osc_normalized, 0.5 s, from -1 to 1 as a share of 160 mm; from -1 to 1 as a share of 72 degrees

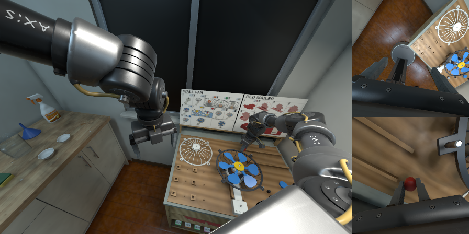R 426 -679 925, 0 -1 -100, -19 98 -1, 28. L 382 -62 1302, 0 0 -100, 0 -100 0, 110. Base. Head -22 39. Camera 130 -33 1637, 72 -29 -63, -37 -93 0

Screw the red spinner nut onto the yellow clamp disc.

[-0.151, 0.358, 0.473, 0.000, 0.003, 0.479, 1.00, 0.000, 0.000, 0.000, 0.000, 0.000, 0.000, -1.00, 0.000, 0.000, 0.000, 0.000, 0.000]
